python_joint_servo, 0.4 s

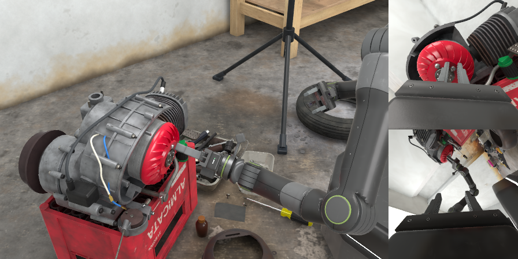R joints 26 3 37 102 -105 -165, 456 -36 315, -21 95 23, -67 3 -74, 58. L joints -21 36 98 -95 -38 86, 434 551 413, 85 49 20, 47 -55 -69, 19. Torso joints 229. Camera -333 1043 1117, 67 -47 -58, -60 -80 -4
right.servo_j([0.446, 0.056, 0.649, 1.782, -1.834, -2.885])
right.gripper.move(0.058)
left.servo_j([-0.359, 0.620, 1.702, -1.653, -0.668, 1.495])
left.gripper.move(0.019)
torso.move(0.229)

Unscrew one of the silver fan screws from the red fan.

left.servo_j([-0.351, 0.607, 1.684, -1.681, -0.658, 0.697])
